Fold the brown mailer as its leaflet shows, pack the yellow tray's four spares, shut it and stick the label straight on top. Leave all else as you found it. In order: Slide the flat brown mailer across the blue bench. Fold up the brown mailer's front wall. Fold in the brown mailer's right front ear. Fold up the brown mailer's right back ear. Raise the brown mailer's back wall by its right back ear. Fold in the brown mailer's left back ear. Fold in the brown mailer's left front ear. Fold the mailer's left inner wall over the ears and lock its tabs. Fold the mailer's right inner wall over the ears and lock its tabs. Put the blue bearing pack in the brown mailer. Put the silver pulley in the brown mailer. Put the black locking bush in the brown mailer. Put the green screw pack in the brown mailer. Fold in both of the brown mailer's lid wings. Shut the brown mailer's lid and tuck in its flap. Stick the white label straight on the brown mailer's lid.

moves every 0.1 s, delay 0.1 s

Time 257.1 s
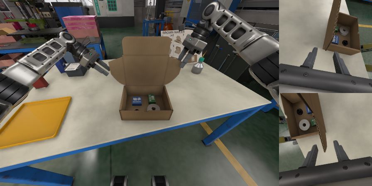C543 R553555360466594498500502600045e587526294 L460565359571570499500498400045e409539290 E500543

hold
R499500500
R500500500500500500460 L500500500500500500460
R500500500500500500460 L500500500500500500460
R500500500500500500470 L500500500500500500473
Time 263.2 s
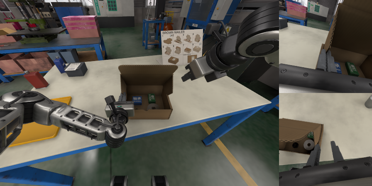C543 R550547322493581558591481538030e618524268 L481579331497513599600498503001e414553289 E500543

R499474503496484490500
R497475503496484490535
R489480505496484491500
R480486508497484491500
R468494510497485490500
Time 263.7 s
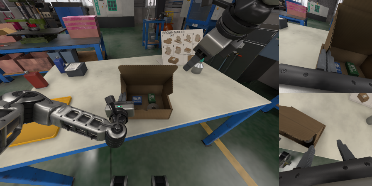C543 R547534324491587549571471565065e611517276 L481579331497513599600498503001e414553289 E500543

R459501512496485490500
R454504513497484491500
R450507515497484492500
R449509516497484492500
R447510517497484493500
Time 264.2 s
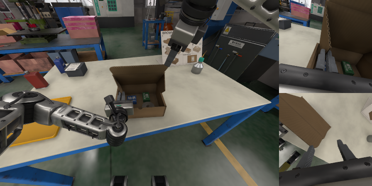C543 R526533330494592540542466584065e589511291 L479579332492512599600497508008e414554289 E500543

R446512517498485493500e450494518 L511498494
R449511516498486492500e450493513
R463504511499489494500
hold
hold
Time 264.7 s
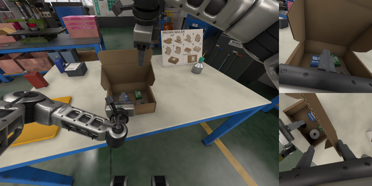C543 R504536337498594533515468593065e569508297 L481579330496513599600498504000e415554290 E500543

R501500501
hold
R499500500500500500500
hold
hold
R492502498499497499500
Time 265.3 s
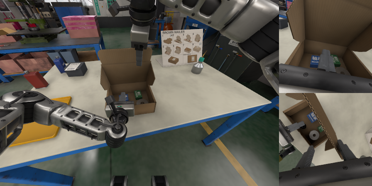C543 R503536337497594534514467593065e568508297 L481579330497513599600498504000e415554289 E500543

R482505496499494497500
R476507495498492495500
R476508494498492495500
R484512490499494497500
R494519486
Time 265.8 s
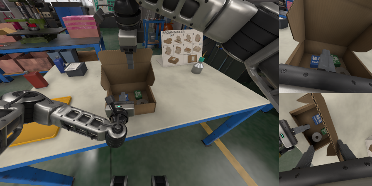C543 R493540334500595531500469595065e559509298 L481579330497513599600498504000e415554289 E500543

R500524486
R501528488
R500533495
R499534504
R500530514
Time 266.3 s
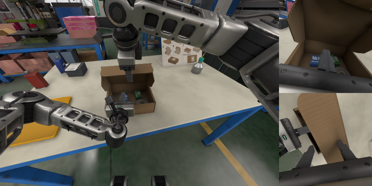C543 R492551330500595533500467595065e561514299 L481579331497513599600498504000e415554290 E500543

R501525520
R501519515495500499500
R502514504491500499477e495504501
R501506496490500500500
R500503494490500500500
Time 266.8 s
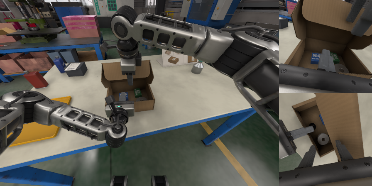C543 R492559334500597526499474597043e560519300 L481579330497513599600498504000e415553289 E500543

R500503496493500500500
hold
hold
hold
R500501500 L483494498497500501540
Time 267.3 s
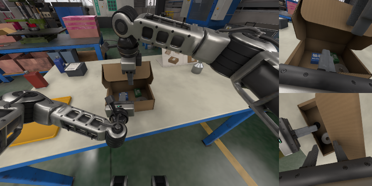C543 R492560333500598518499482598042e559520300 L481579330497513599600498504000e415553290 E500543

L466488496493499503500
L459485495492499503500e459475481
L462486497492500503500e461473478
L466489501493500503500e465477476
L471493507494499502500e473480479
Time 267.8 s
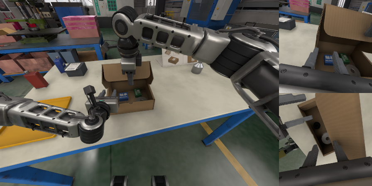C543 R492560333500598518499482598042e560520300 L462572329495526597600504504040e395542279 E500543

L482500517496499501500e486488488
L493506524
L498508527
L499508525
L499505515
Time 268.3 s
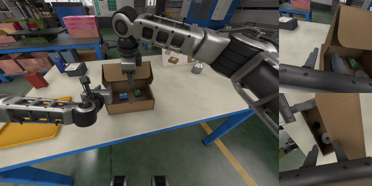C543 R492560333500598518499482598042e559520300 L457574341494529596600505505040e392539277 E500543

hold
L500500500
L500500500500500500460
hold
hold
hold
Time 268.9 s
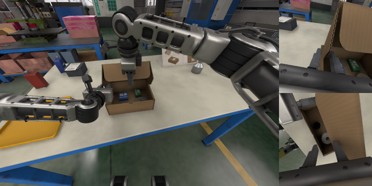C543 R492560333500598518499482598042e559520300 L457575342494529596600505505009e392540277 E500543

hold
hold
R499480495
R496460491500500500523 L500501500501500500500
R486460501504496500500 L502505498505498499500
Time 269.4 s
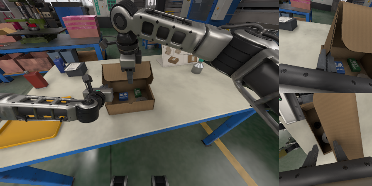C543 R492554332500598518499482598043e559518300 L457575342493529595600505505002e392540277 E500543

R476474515507491500500 L504509497510495498500
R472489523509490500500 L505514496514494498500e518523511
R473500522508491501500 L505513496514496499500e517520509
R482513511505495501500 L503508497507498499500
R492523502
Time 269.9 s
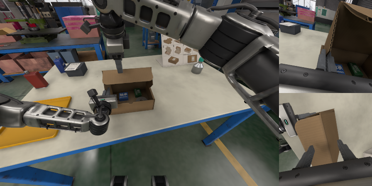C543 R480546339496595529486470594065e548512298 L459580340486509599599501514002e399548281 E500543

R497527501
R499525506
R498522513
R497518518
R498512511497500500500
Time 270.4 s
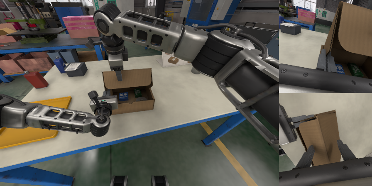C543 R478559344495595530486470594065e545519299 L459580340486509599599501514002e400549281 E500543

R500507500495500499476
R501504495494500499500
R501502496494500499500
R501501497496500500500
hold
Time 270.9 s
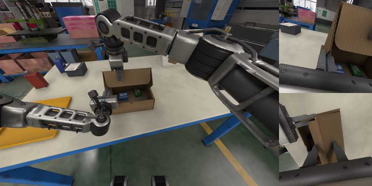C543 R478561343497598521485479597042e543520299 L459580340486509599599501514002e400549281 E500543

hold
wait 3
L501501500499500500520
hold
hold
hold
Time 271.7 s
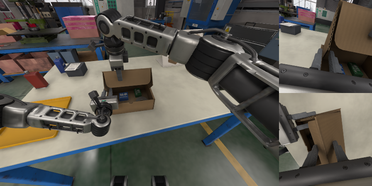C543 R478561343496598520485479597042e543520299 L459580340486509599599501514022e400549281 E500543

L501500492
L503503475
L498505467
L488505472e489502490
Re499496499 L476502484e479492484
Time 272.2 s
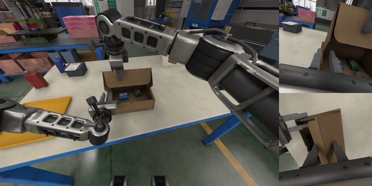C543 R478561343496598520485479597042e543520299 L459581331486510599599501514022e399552280 E500543

L467499497e471485477
R501505498504500500500 L459495506e467479469
R502513492511500501500 L453490511e464474461
R503519488516500502500 L450488512e466474455
R503522487518500503500 L449488511e471476452
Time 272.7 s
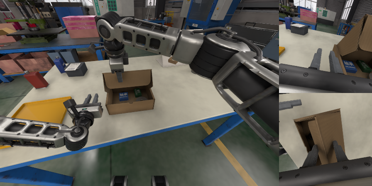C543 R479564340495595531485469594042e550521300 L438579331486509599599501514022e380541261 E500543

R502523488518500503500 L460491508
R502524489517500503500 L480496504
R502525491517500503500
R501526493517500502500
R501523493512500502500
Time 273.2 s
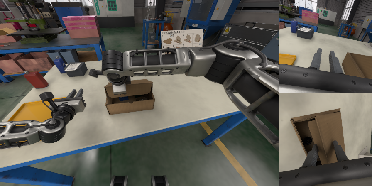C543 R480576334491579561488439578042e556526301 L424576333486510599599501514022e376536250 E500543

R501518493502500501500
R501514493493500499500
R501508494486500497500
R501505494482500497507
R500505495481500497500
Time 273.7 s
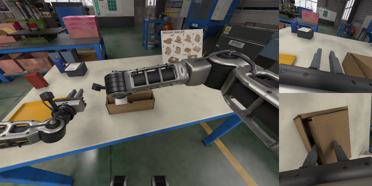C543 R480583331492583555487444582045e556529301 L425576333486510598599501514022e376537251 E500543

R500505496482500497500
R500505496482500498500
R501504496482500498510
R501504496482500497500
R501504497482500497500
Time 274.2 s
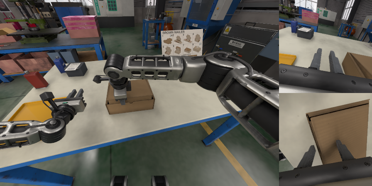C543 R480585329496596528486472595060e554531300 L425576333486510598599501514022e376537251 E500543

R500504497482500497500
R500506498486500498500
R500511498492500499500
R500511499497500499500
R500506499
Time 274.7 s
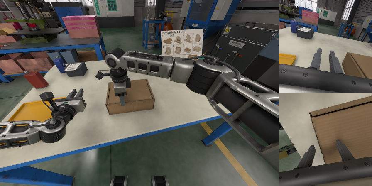C543 R481588327499600501485499599060e548534300 L425576333486510598599501514022e376536251 E500543

hold
hold
R499485501499499501500e499490501 L484501505497500507508
R497468504499498502460e498481501 L469502509494500514500
R491463513499495505460 L462502510493500517500
